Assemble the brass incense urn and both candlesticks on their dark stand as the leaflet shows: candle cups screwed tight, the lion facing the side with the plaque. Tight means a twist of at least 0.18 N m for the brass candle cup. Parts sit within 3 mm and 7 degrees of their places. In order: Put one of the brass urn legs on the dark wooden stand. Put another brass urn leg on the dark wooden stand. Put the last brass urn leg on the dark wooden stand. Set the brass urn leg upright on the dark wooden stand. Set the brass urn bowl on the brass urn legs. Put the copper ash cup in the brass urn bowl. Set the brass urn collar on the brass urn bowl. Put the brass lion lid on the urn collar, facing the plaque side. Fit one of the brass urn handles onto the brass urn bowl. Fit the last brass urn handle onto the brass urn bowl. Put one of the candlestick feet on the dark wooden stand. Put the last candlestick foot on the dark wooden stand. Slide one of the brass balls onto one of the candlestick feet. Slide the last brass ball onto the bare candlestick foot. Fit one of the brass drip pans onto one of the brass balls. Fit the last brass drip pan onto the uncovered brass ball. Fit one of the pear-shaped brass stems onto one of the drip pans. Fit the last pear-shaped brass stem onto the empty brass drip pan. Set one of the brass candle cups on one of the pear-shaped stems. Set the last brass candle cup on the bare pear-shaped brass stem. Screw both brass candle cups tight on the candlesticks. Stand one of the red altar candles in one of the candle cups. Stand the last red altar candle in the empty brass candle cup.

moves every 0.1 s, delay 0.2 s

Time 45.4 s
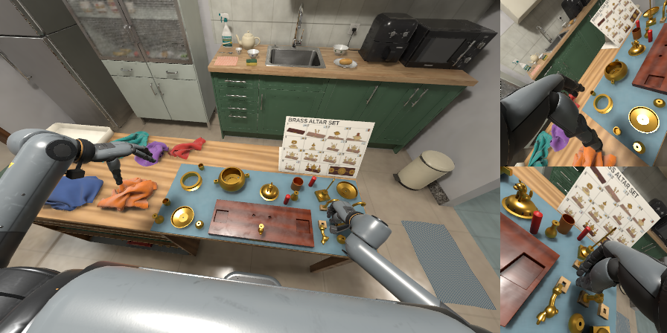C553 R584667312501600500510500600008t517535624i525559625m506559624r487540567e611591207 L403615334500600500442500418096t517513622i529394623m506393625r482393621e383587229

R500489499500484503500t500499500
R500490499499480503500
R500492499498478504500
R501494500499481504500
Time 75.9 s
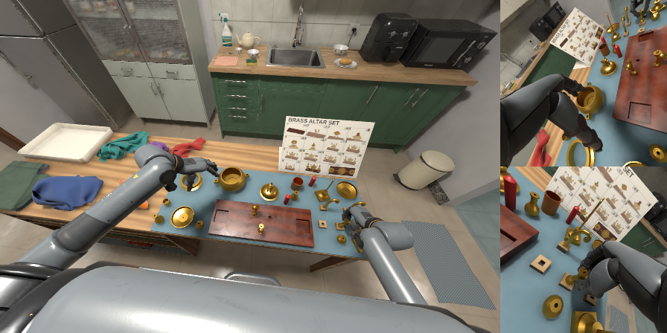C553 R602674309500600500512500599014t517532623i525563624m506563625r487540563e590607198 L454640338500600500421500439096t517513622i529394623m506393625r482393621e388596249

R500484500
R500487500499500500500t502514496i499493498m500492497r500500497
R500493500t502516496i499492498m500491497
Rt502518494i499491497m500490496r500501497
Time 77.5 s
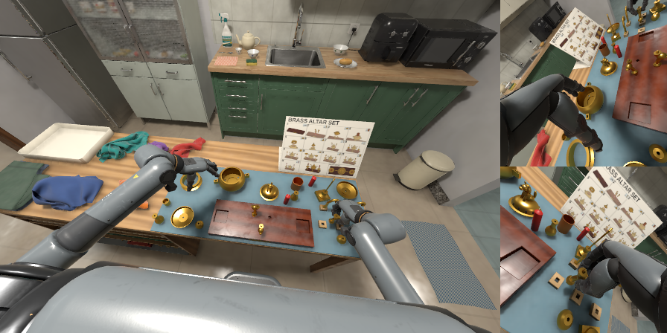C553 R579663312500600499496501600013t517533623i525562624m506562624r487542556e589608199 L454640338500600500421500439096t517513622i529394623m506393625r482393621e388596249

R441497507500488501500
R440498507500488502500
R440499507500489502500
R442501507500489501500
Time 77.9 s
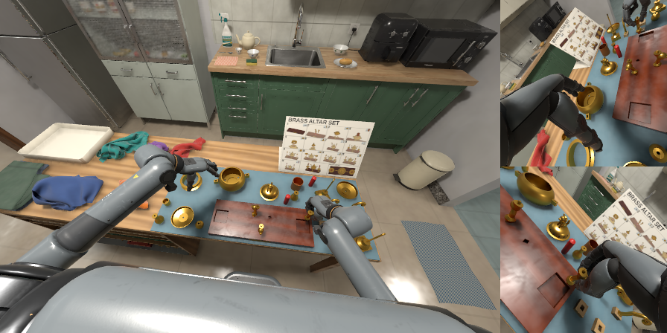C553 R553663315499600499478500597013t517533623i525562624m506562624r487542556e585613205 L454640338500600500421500439096t517513622i529394623m506393625r482393621e388596249

R444502507500489501500
R452504506500490501500
R462506504499492501500
R475506502500495501500
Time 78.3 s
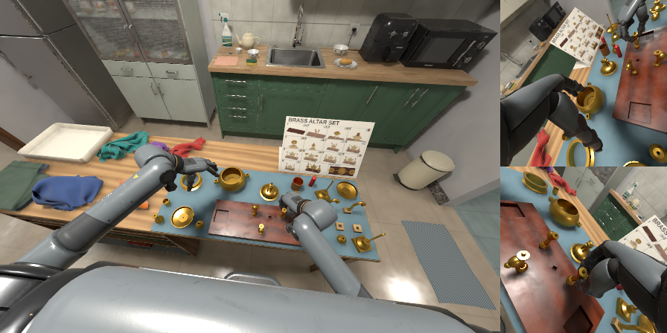C553 R532664318499600499464501593013t517533623i525562624m506562624r487542556e579618215 L454640338500600500421500439096t517513622i529394623m506393625r482393621e388596249

R486505501
R495503500500499500500
R499500500
hold
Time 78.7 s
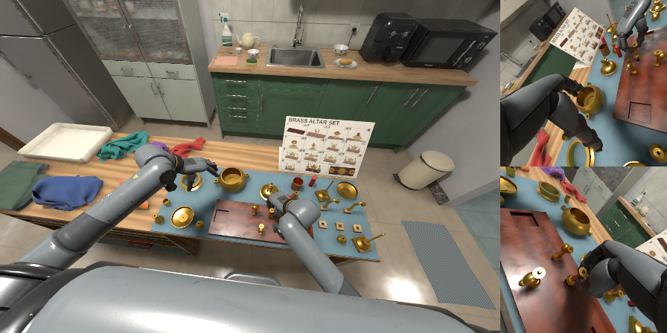C553 R524666319499600498460501592013t517533623i525562624m506562624r487542556e576619218 L454640338500600500421500439096t517513622i529394623m506393625r482393621e388596249

hold
hold
R500500499500500501500
R500502498500499501500
R500503499500498501500
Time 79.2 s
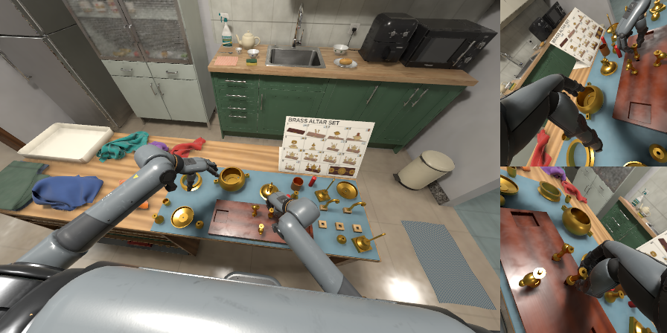C553 R524666319498600498460501591013t517533623i525562624m506562624r487542556e576619218 L454640338500600500421500439096t517513622i529394623m506393625r482393621e388596249

R500503500
R501503501
R501503501
R500502501
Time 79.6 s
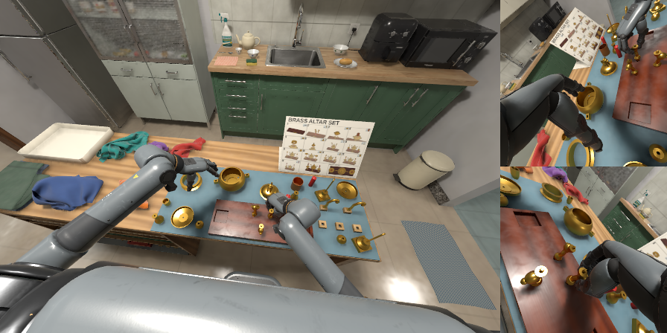C553 R524668319497600498458500591013t517533623i525562624m506562624r487542556e577619218 L454640338500600500421500439096t517513622i529394623m506393625r482393621e388596249

R500502501
R500503500
R500504499
R500505499
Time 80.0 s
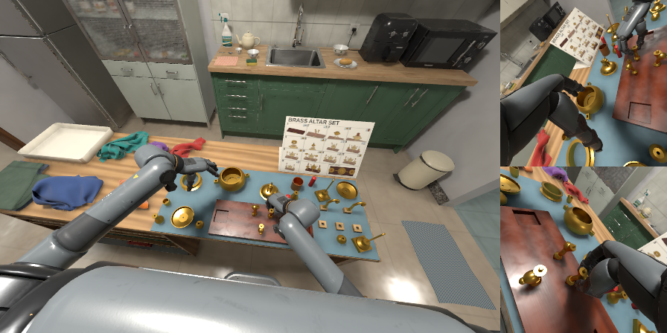C553 R525669319497600498458500591013t517533623i525562624m506562624r487542556e577619219 L454640338500600500421500439096t517513622i529394623m506393625r482393621e388596249

R500499500
hold
hold
hold
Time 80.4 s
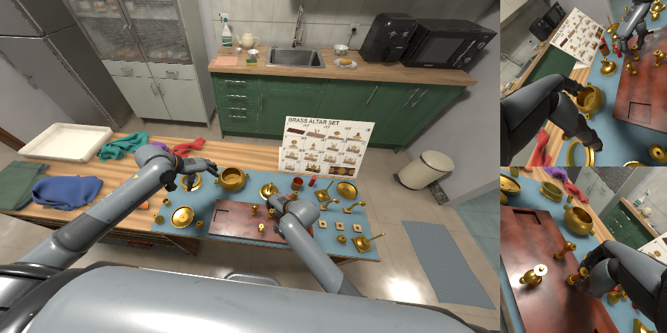C553 R525669319497600498458501591013t517533623i525562624m506562624r487542556e577619219 L454640338500600500421500439096t517513622i529394623m506393625r482393621e388596249

hold
hold
Rt501516495r500501500
R500500499
R500501499
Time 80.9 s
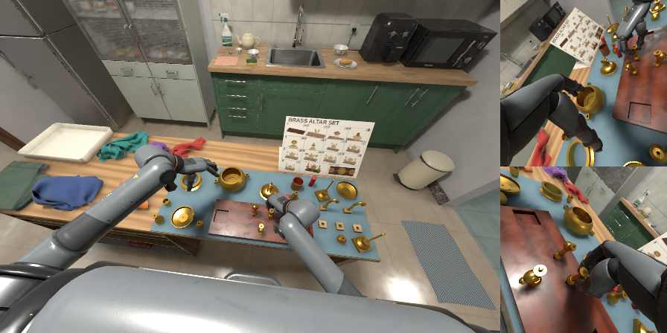C553 R525669319497600498458500591013t517533623i525562624m506562624r486542556e577619219 L454640338500600500421500439096t517513622i529394623m506393625r482393621e388596249

R500502499
R500502500
R500503500
hold
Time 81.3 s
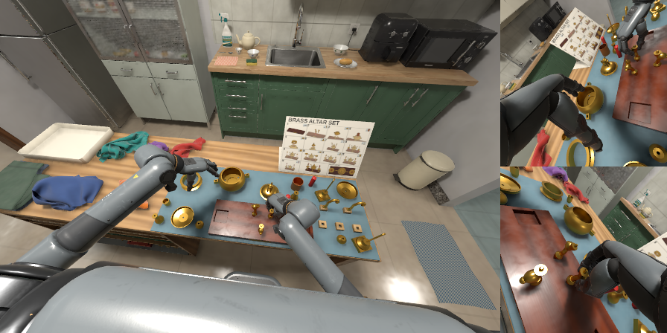C553 R525669319497600498458500591013t517533623i525562624m506562624r486543556e577619219 L454640338500600500421500439096t517513622i529394623m506393625r482393621e388596249

R500504500
R500505499
R499505499
R500502500
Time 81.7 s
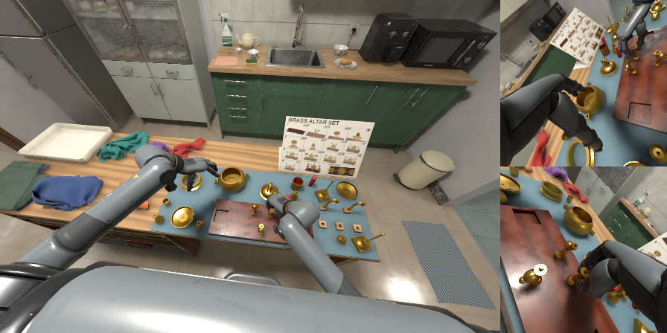C553 R525670319497600498458500591009t517535623i525560624m506560624r486543556e577619218 L454640338500600500421500439096t517513622i529394623m506393625r482393621e388596249

R500501500
R500501500501500499500
R500501500
R500501500500500500500
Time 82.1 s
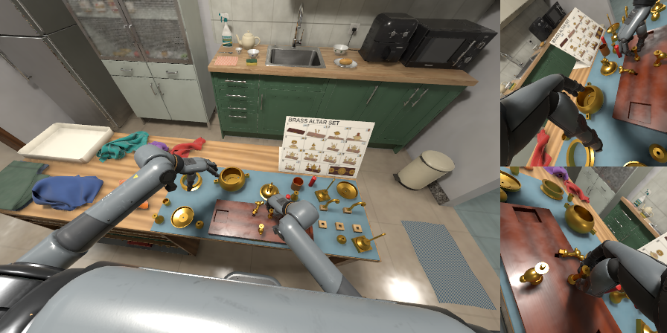C553 R524671319497600498458500591009t517535623i525560624m506560624r486543556e576619218 L454640338500600500421500439096t517513622i529394623m506393625r482393621e388596249

R500500500
hold
hold
R500500500
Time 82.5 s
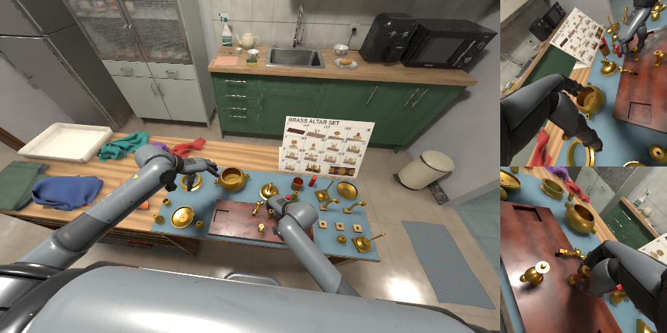C553 R524672319498600499458500591009t517535623i525560624m506560624r486543556e576619218 L454640338500600500421500439096t517513622i529394623m506393625r482393621e388596249

R500502500
R500503500
R500503500
R500503500
hold
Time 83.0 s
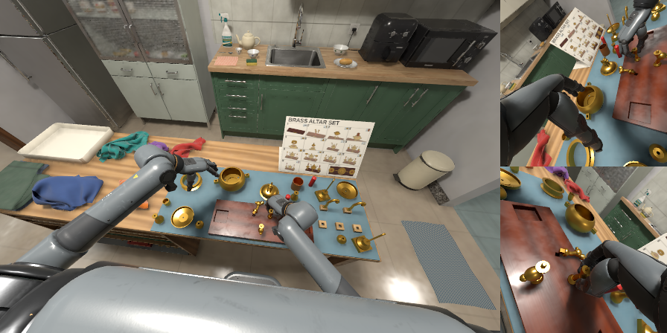C553 R524673319498600499458500591009t517535623i525560624m506560624r486543556e576619218 L454640338500600500421500439096t517513622i529394623m506393625r482393621e388596249

hold
Rt501511497m500495498
R501501499500501500500t500504499i500498499m500498499
Rt500499500i500501500m500501500
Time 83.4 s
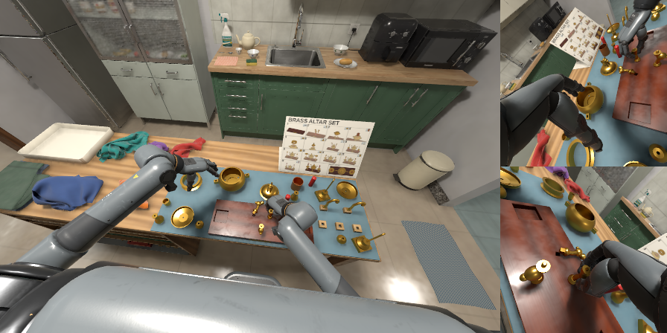C553 R524673319498600499458500591008t517535623i525560623m506560623r486543556e576620218 L454640338500600500421500439096t517513622i529394623m506393625r482393621e388596249

R500500500500500500500t500499500
R500496500t500498500i500502500m500502500
R500491500t500498500i500503500m500503500
R500485500t500494500i501506500m500505500r500500501
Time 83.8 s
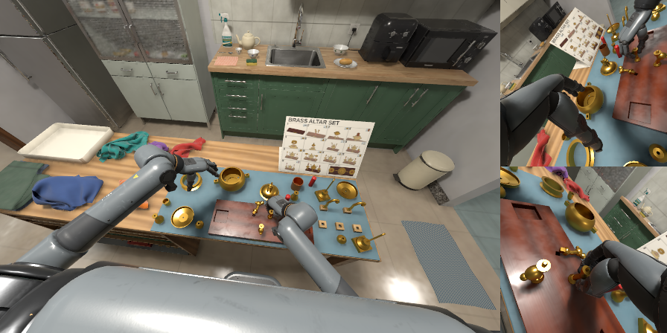C553 R524673319498600499459500591012t516533623i525561624m506561624r486543556e576619218 L454640338500600500421500439096t517513622i529394623m506393625r482393621e388596249

R500480501t500489500i501511501m500511500r500499505
R500478501499499501500t501489500i501510501r500497507
R500480500498499502500t500494500i500505501m500506501r500498507
R501485500498499502500m500501501r500499505
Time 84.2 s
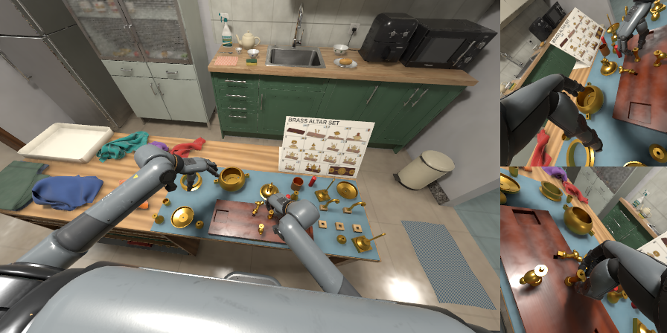C553 R524666319497600499458500591029t516524623i526571624m506570624r487542559e577619219 L454640338500600500421500439096t517513622i529394623m506393625r482393621e388596249

R501490501498499502500i500499500r500500503
hold
R499498500r500500501
hold
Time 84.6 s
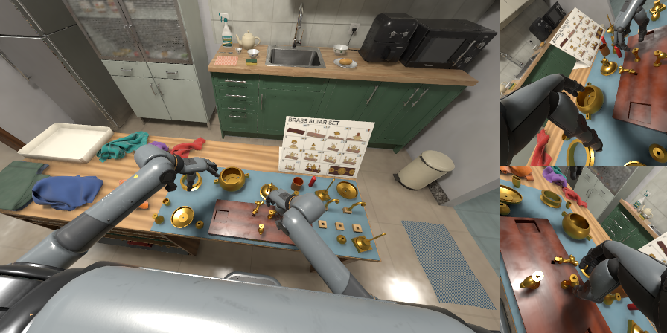C553 R524660319494600496457501590036t517521623i526573625m506573625r487540566e579619220 L454640338500600500421500439096t517513622i529394623m506393625r482393621e388596249

hold
hold
Rt500497501i500505501m500496498
Rt500487502i501515502m500483487
Rt500476501i502524501m500474470
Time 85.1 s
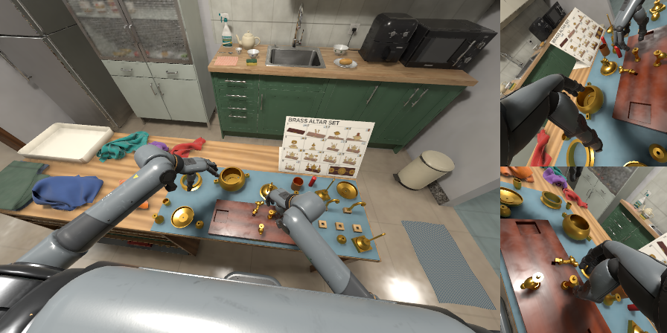C553 R524660319494600496457501590037t516520624i526574625m506572624r487540566e579619220 L454640338500600500421500439096t517513622i529394623m506393625r482393621e388596249

Rt500473498i502523499m500477461
Rt501479497i502517497m500488468
hold
hold
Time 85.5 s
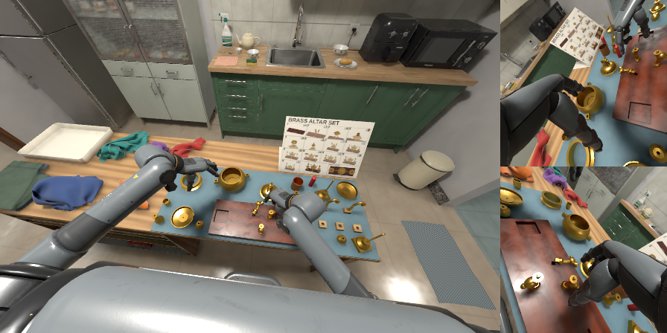C553 R524660319494600496457501590061t516495624i528600626m506545589r487540566e579619220 L454640338500600500421500439096t517513622i529394623m506393625r482393621e388596249

Rm500501496
R500499500t500502500i500494501
R500493502499499502500t500508501i499488501
R498487505497498505500t500513502i499485501m500500499
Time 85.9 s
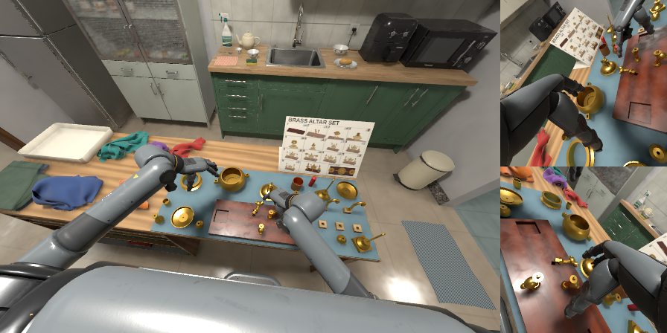C553 R524660319494600496457501590070t517488622i529603624m506544576r487540566e579619220 L454640338500600500421500439096t517513622i529394623m506393625r482393621e388596249

R493482513493498508500t500516501i499488500
R487481521490497511500t500514501i499488500
R483493528489495513500t500512500i499489500
R482508530489495513500t500513500i499488500
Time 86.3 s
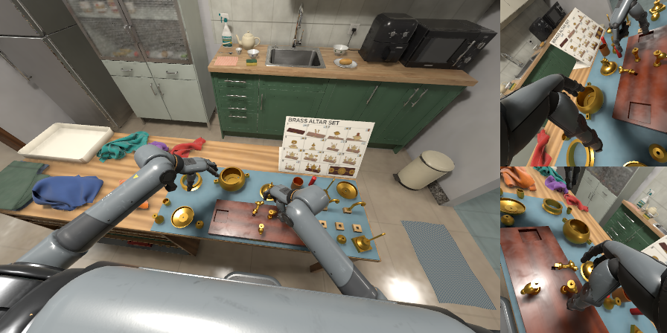C553 R522654323485598489454503589047t517502624i527588625m506544575r487540566e579620230 L454640338500600501421500439096t517513622i529394623m506393625r482393621e388596249

R486523523489495513500t500511500i499488500
R492534515489496512500t500509500i499488500
R497537507491497510500t499507500i499494500
R500532502494498508500t500508500i500496500
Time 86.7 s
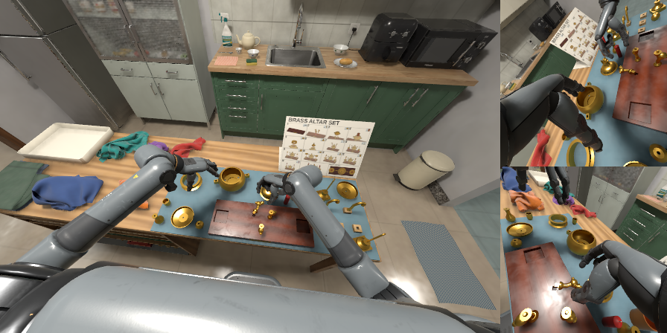C553 R514659333469590470446509584025t517517624i526573625m506544575r487540566e576619245 L454640338500600500421500439096t517513622i529394623m506393625r482393621e388596249

R501523500496499505500t500501499i500495499
R501513500t500506498i499490497m500500498r500500498
R501506500t500503500i500499500m500500499r500500501
R500502499500500500500t500505500i500497500r500499500
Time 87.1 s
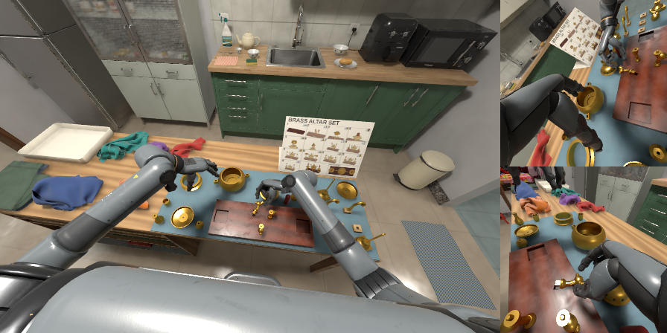C553 R514671334461584461442511581013t517524623i525563624m506544575r487540566e574619249 L454640338500600500421500439096t517513622i529394623m506393625r482393621e388596249

Rt500499501i501505502m500500501r500500501
R500500500t500499500
Rt500499500
hold
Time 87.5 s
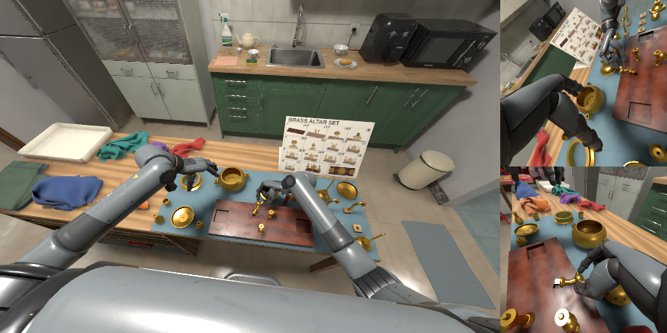C553 R514672334461583461442511581011t517527623i525564625m506544574r487540566e574619249 L454640338500600500421500439096t517513622i529394623m506393625r482393621e388596249

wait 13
R499502498
R497505496499499500500
R494509494
R492511493500499500500
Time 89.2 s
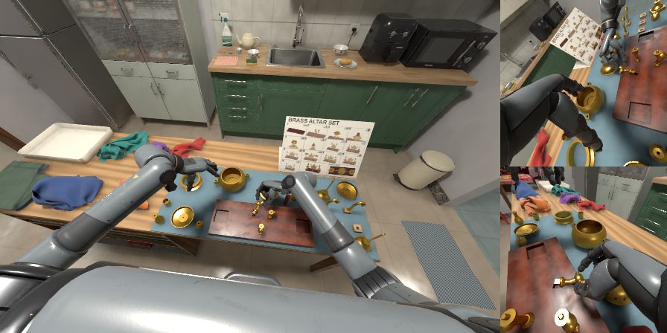C553 R513673333461583460442511581013t517526623i525566625m506544575r487540567e574619249 L454640338500600500421500439096t517513622i529394623m506393625r482393621e388596249

R493512492500499500500
R494512493
R496509496
R498505498t500503500i500495499
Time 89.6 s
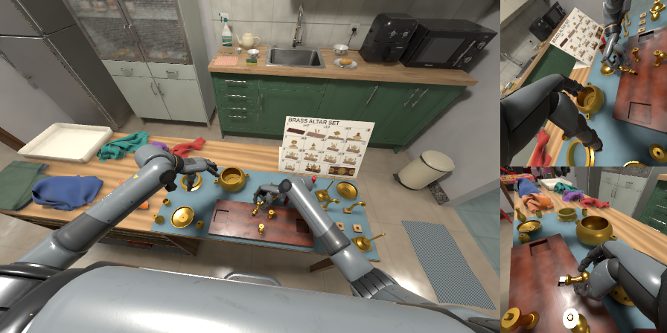C553 R510678330462583460441511580013t517526623i525566625m506544575r487540567e572619248 L454640338500600500421500439096t517513622i529394623m506393625r482393621e388596249

R499503499t500505500i500493499
hold
Rt500504500i500495500
Rt500504500i500496500
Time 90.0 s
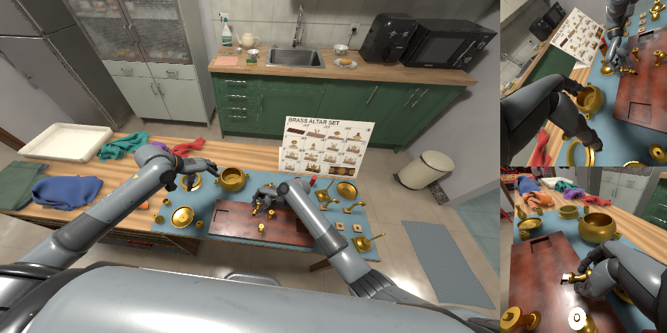C553 R509679330462583460441511580007t517529624i525560625m506544575r487540567e571620248 L454640338500600500421500439096t517513622i529394623m506393625r482393621e388596249

Rt500505500i500496500
Rt499505500i499495500
Rt499501499
Rt500510497i499493497m500500499r500500499
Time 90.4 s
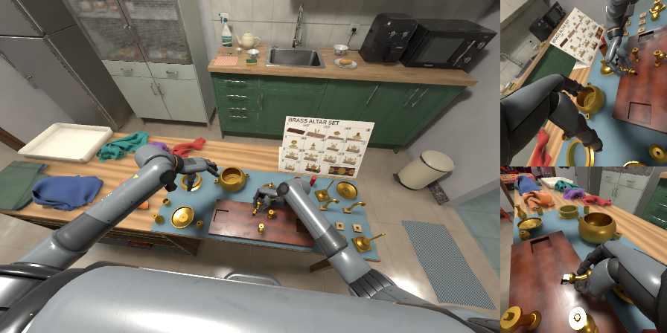C553 R509679330462583460441511580003t518530624i524557625m506544575r487540567e571620248 L454640338500600500421500439096t517513622i529394623m506393625r482393621e388596249

Rt501518494i499485493m500500497r500500497
Rt502526491i498480489
Rm500500497r500500497
R500501500i498480490m500500497r500500497
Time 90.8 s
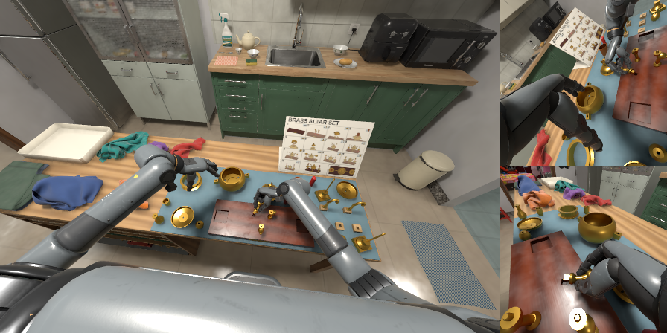C553 R509679330462583460441512580001t517532624i524554624m506544573r487540565e571620248 L454640338500600500421500439096t517513622i529394623m506393625r482393621e388596249

Rm500500497r500500497
Rt504524491m500500497r500500497
R501500500
R501499500m500500497r500501497
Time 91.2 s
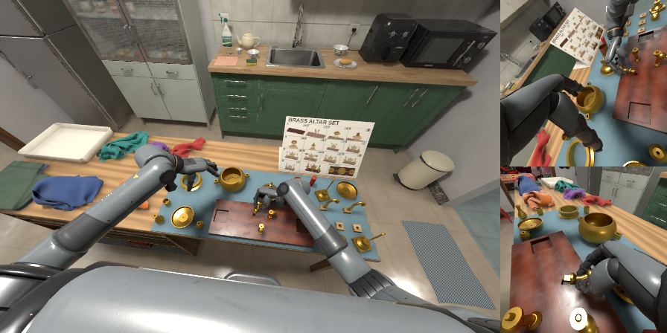C553 R509679329462583460441512580000t516533623i524554624m506544569r487540561e571620248 L454640338500600500421500439096t517513622i529394623m506393625r482393621e388596249

R500496501
R500493500t505517495i499485494m500500497r500501498
R500490500t505510498i499491497m500500497r500501498
R500489500t506510497i499491496m500501498
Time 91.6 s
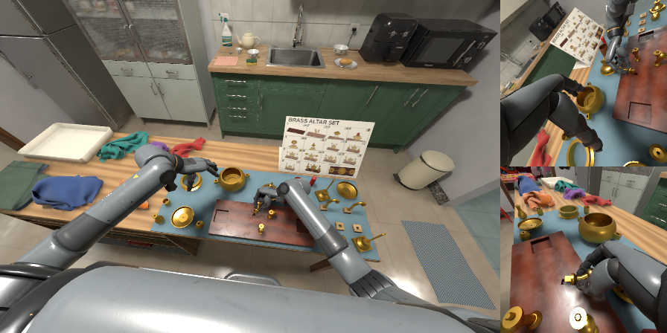C553 R509678329462583460441512580000t514534623i524554624m506544566r487541558e572620247 L454640338500600500421500439096t517513622i529394623m506393625r482393621e388596249

R500486500t505511497i499489495r500501499
R500484500t504514496i499486494
R500484500t504516495i499484493
R500486500t504519494i499482492
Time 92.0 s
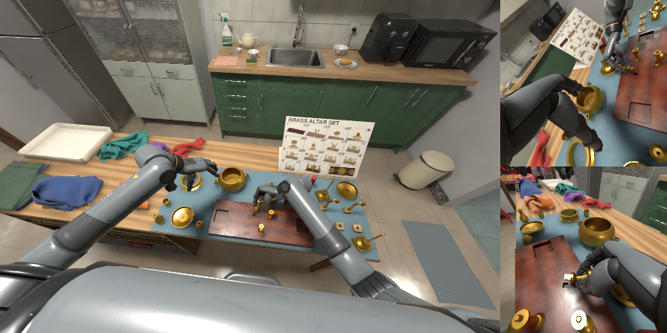C553 R509673329462583460441511580001t517533624i524556625m506545564r486543556e573619246 L454640338500600500421500439096t517513622i529394623m506393625r482393621e388596249

R500489500t504521492i498480490
R500492500t505523491i498478489
hold
hold
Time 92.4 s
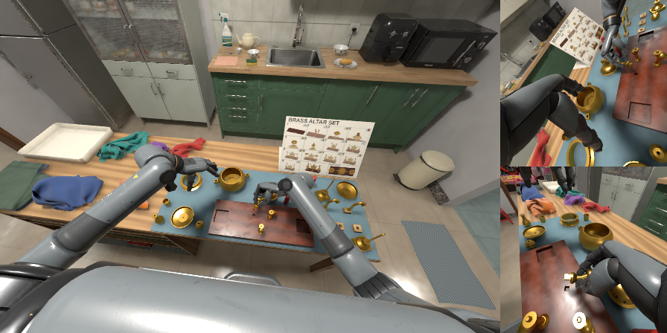C553 R509668329462583460441511580000t516534623i524555624m506545564r486543556e574619246 L454640338500600500421500439096t517513622i529394623m506393625r482393621e388596249

hold
R500499500
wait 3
R499495499504500497500
R499489497510501492500
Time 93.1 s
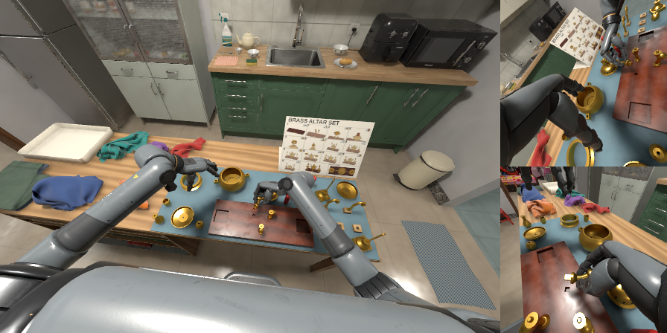C553 R509667329462583460441511580000t516534623i524555624m506545564r486543556e574619246 L454640338500600500421500439096t517513622i529394623m506393625r482393621e388596249

R497482495517503486500e499504477
R495476492522504482500e496505472
R492473490526504479500e493504471
R491474488527504477500t507522492
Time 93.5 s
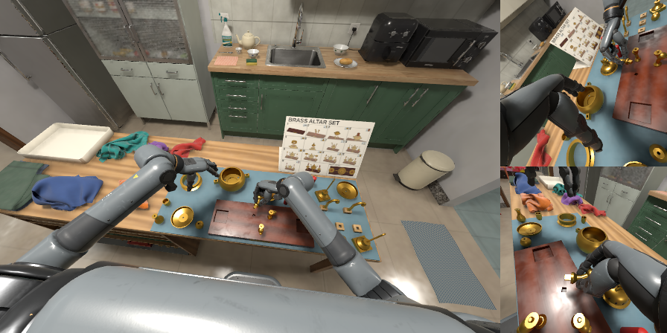C553 R509660328478596482446503584000t516534623i524555624m506545564r486543556e573621238 L454640338500600500421500439096t517513622i529394623m506393625r482393621e388596249

R489481486528504476500
R488491485528505476500
R488506485527505475500
R489519485526504474500e488500482
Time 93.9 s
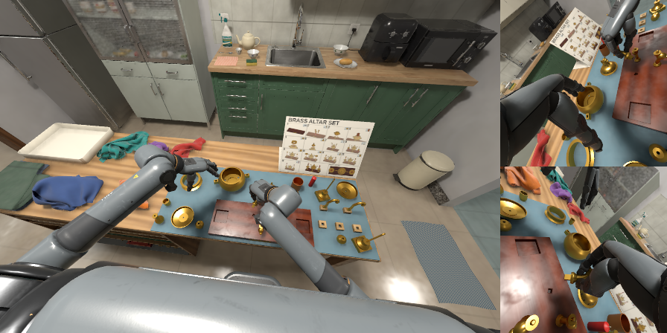C553 R506653324513597523450487586000t517534623i524555624m506545564r486543556e568622225 L454640338500600500421500439096t517513622i529394623m506393625r482393621e388596249

R490528488526504474500e493501495
R492532491526503475500e493502509
R494531494524503476500
R496528497520503480500
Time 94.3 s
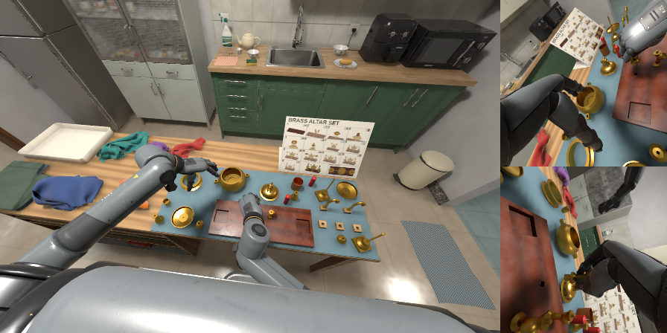C553 R504661321545574550449475582000t517534623i524555624m506545564r486543556e564623222 L454640338500600500421500439096t517513622i529394623m506393625r482393621e388596249

R498521498513501486500
R499513499507500492500
R500506499503500497500
hold
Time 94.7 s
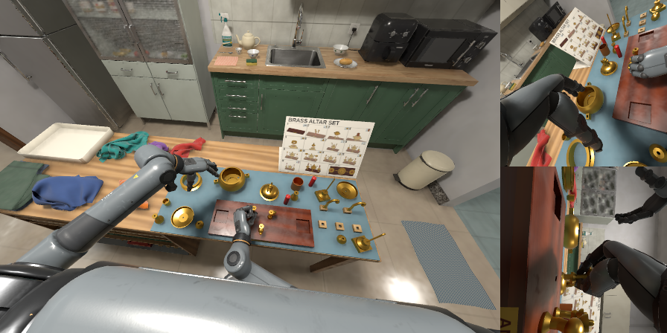C553 R503670319563544564444469577000t517534623i524555624m506545564r486543556e559623229 L454640338500600500421500439096t517513622i529394623m506393625r482393621e388596249

hold
R500500500
hold
hold
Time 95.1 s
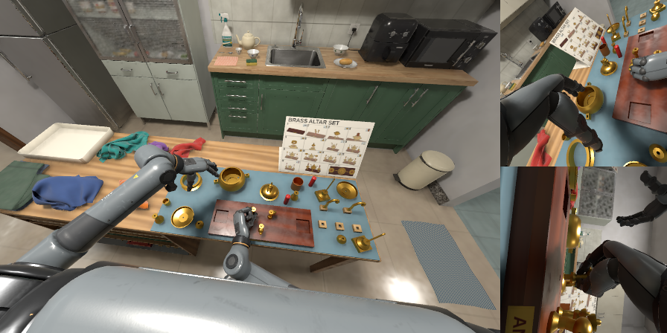C553 R503671320563542565444468576000t517534623i524555624m506545564r486543556e558623230 L454640338500600500421500439096t517513622i529394623m506393625r482393621e388596249

hold
R500501499
R500502499501501500500
R500503499
R499504499
R500503499
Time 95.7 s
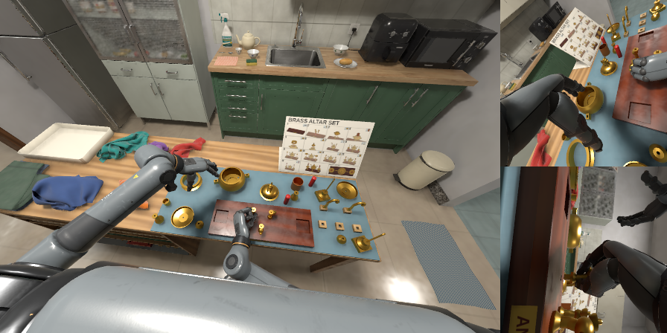C553 R503672319564542564444468576000t517534623i524555624m506545564r486543556e558623230 L454640338500600500421500439096t517513622i529394623m506393625r482393621e388596249

R501501501
R502501503
R502501503
R501501502
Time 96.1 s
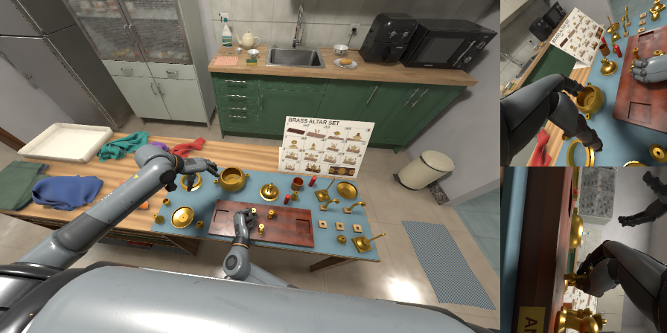C553 R503673320564542564444468576000t517534623i524555624m506545564r486543556e557623231 L454640338500600500421500439096t517513622i529394623m506393625r482393621e388596249

R500502501
R500504500
R500505499t508522491i498477488
R500505500
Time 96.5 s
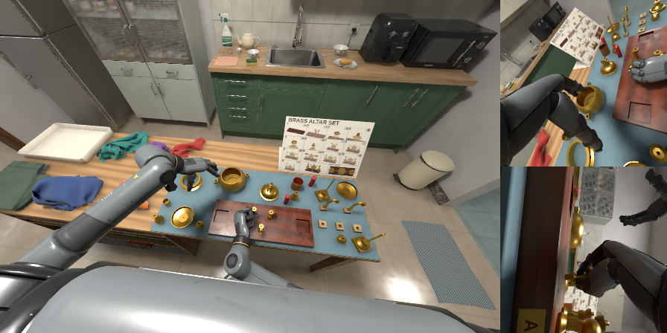C553 R503674320564542564444468576000t516534623i524555624m506545564r486543556e557623231 L454640338500600500421500439096t517513622i529394623m506393625r482393621e388596249

R500503501
R500503500
R500503500
R500503500
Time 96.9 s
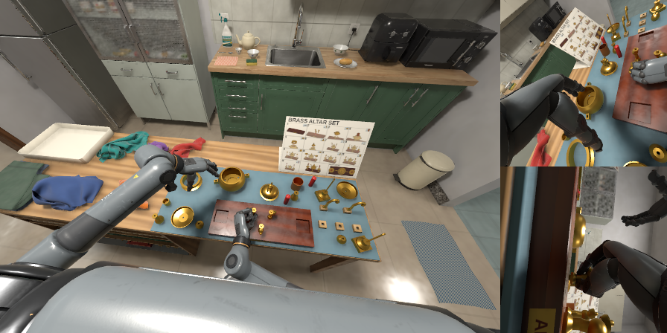C553 R503676320564542564444468577000t517533623i524555624m506545564r486543556e556623232 L454640338500600500421500439096t517513622i529394623m506393625r482393621e388596249

hold
hold
R500500500
hold
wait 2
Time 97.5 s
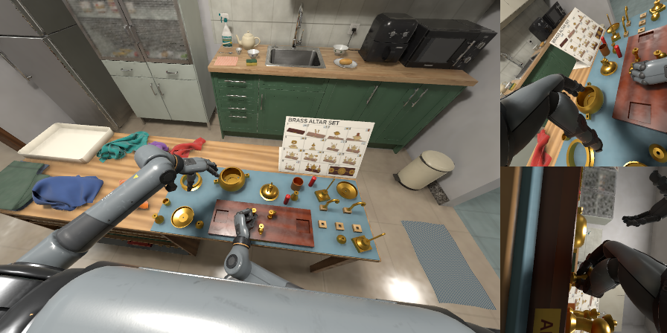C553 R503677320564542564444468576000t517534623i524555624m506545564r486543556e556623232 L454640338500600500421500439096t517513622i529394623m506393625r482393621e388596249

R500500500
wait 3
Rt507521492i498479489 L501501501m500501500r500501500
R500501500t504511497i499489496 L504506505t500495502i499506501m500506500r501506500
R500501500500501500500t500499500i500500501 L508512510500499500500t500489502i499511501m500512500r501512500
R500501500i500501500 L514522518499498500500i499511501m500512500r501512500
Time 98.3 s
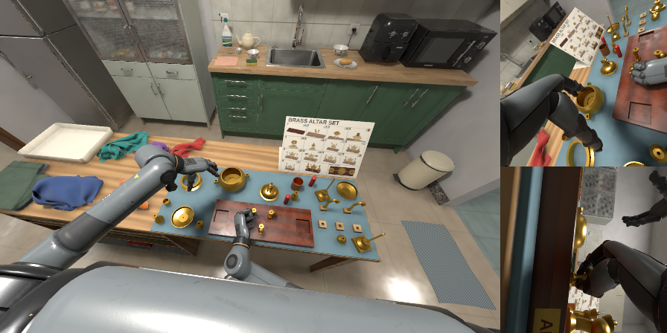C553 R503677320564542564444468576000t517533623i524555624m506545564r486543556e556623232 L455641339500600501421500439096t517512622i529396624m506395625r482395621e389596250

R500501500500500500500t500498500i500501499 L520531526499497500500t500489500i499512500m500512500r501512500
Rt501498500i500501499 L523536530499497500500t500490500i500505500m500506500r500505500
Rt501497500i500503500 L523537529499497500500t500495500i500504500m500505500r500505500
Rt501491500i501511500m500499505r500499504 L519535524499497500500t500496500i500503500m500504500r500504500
